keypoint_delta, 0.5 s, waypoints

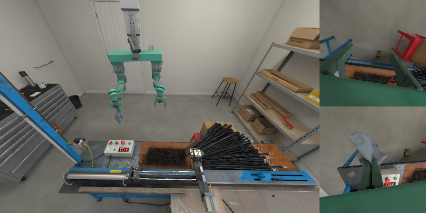R -440 810 863, 0 100 0, 99 0 15, 2. L 14 808 955, 0 100 0, 100 0 -9, 104. Base. Camera 1782, 1 64 77, 100 -1 0

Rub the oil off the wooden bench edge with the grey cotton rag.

R499500501505500500496500499 L499500500 B535640506
